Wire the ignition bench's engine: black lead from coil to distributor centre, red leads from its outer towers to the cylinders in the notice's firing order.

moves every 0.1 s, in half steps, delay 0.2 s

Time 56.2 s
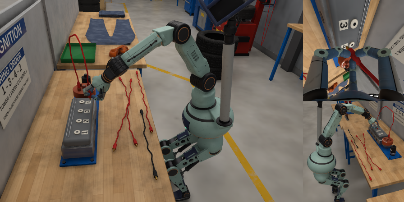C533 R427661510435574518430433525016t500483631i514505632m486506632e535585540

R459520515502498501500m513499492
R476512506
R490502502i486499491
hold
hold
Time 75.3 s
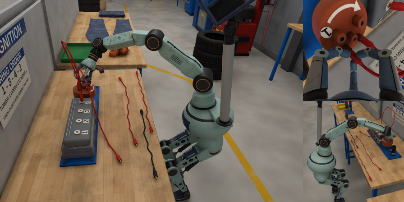C533 R401671560457571444450430449018t500484631i513509631m484510631e509608576

Ri490496494
Rt500501500
hold
hold
Rt500500501i489497494
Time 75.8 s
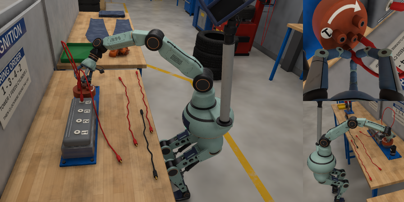C533 R401671560457571444450430449015t500486629i514507631m485509631e509608576

hold
R497508500i493498496m506497497
R497506500t500500499i499499500m501499500
R498500499t500498500i501501500m499501500
R498494499502498501500t500496500i503502500m497502500
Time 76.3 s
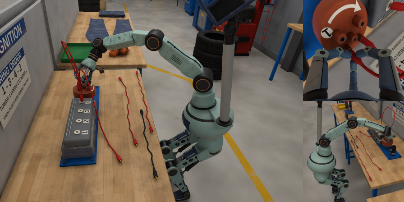C533 R401671560458571444450430449016t500486629i514507631m485508631e509608576

R498484499505494504500m497502500
R497474500508490506500
R497474500508490506500t500499500i501501500m500501500
R498484499505494504500t500498501i502502500m500500501
Rt500497502i502502501m499501501
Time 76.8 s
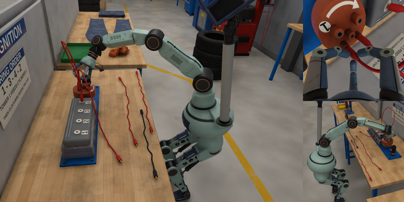C533 R401667560458572444455430444023t500482629i517509631m482510631e510607576

R500500500t500497503
Ri501501501
Rt500504502i496498501m503498501
R500500497
R498500496t500505500i496498500m504498500
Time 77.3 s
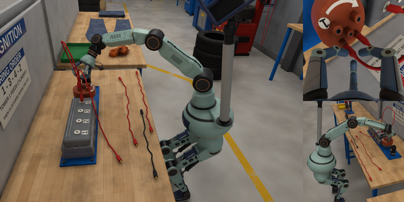C533 R401666560458572445457431442028t500478632i519511632m481511632e510607576

Rt500499500i495498500m504497500
Ri495498500m504497500
Ri496498500m504497500
Ri500499500m505498500
Rm505498500
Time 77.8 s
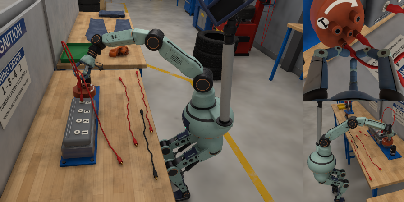C533 R400666559458572445457431443016t500481633i512507633m487507633e510607576

Rm502499500
Rt500504498i494498497m503498497
Rt500506497i492496495m505497495
Rt500506497i491496495m506496495
Ri493497496m506497495
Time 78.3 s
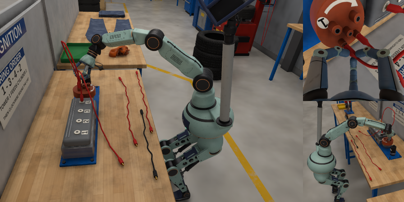C533 R400666559458572445457431443013t500482632i512506633m490506633e510607576

Ri492496495m507496495
Rt500505498m508496494
R500502500i491495494m509495494
R500506503t500506498i490495493m510495493
R500512503t500506497m510494492
R500516503t500506497i488493492m511493491
R500522503i488492491m512492490
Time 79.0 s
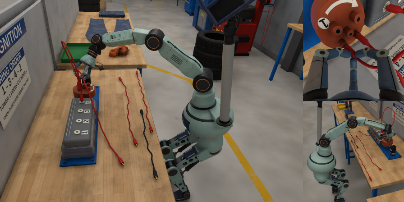C533 R401666559458572445457431442011t500485631i512507633m489507633e510607576

R499528502t500505498i487492490m513492490
R499532502i486491490m514491490
R499536502t500504499i485490489m514490489
R499538502t500503499i484489488m516489488
R500536500t500503499i483489487m517488487
